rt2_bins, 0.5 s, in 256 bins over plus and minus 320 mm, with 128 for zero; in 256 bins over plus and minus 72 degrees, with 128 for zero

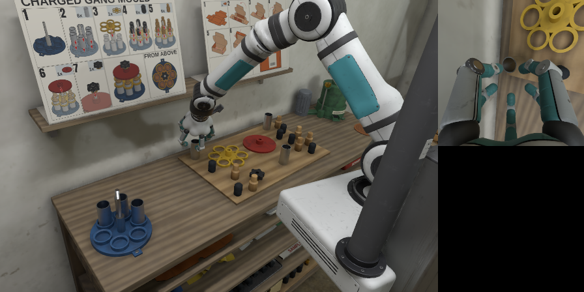R 660 231 120, 49 -8 -87, -70 56 -44, 57, tips 0 -37 146, 34 -11 146, 22 30 146, -21 29 146, -34 -11 146. Base. Camera -305 629 723, 76 -40 -52, -42 -90 7

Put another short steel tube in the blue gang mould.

0 133 121 122 127 128 128 163 128 128 128 128 128 128 128 128 128 128 128 128 128 128 128 128 128 128
